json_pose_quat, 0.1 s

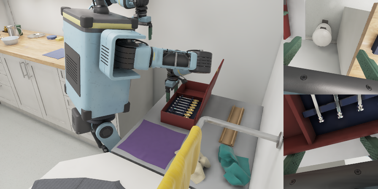R 397 -87 50, 1 0 -100, -89 -46 -1, 109. L 331 153 387, 0 0 -100, -41 91 0, 110. Base. Camera -370 -987 750, 45 74 -50, 85 -53 -2
{"right": {"position": [0.397, -0.087, 0.050], "rotation": [0.002, -0.854, 0.520, -0.004], "gripper": 0.109}, "left": {"position": [0.331, 0.153, 0.387], "rotation": [0.000, -0.210, 0.978, -0.001], "gripper": 0.110}, "base": [0.000, 0.000, 0.000]}

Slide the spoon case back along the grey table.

{"right": {"position": [0.403, -0.098, 0.050], "rotation": [0.002, -0.853, 0.522, -0.005]}}
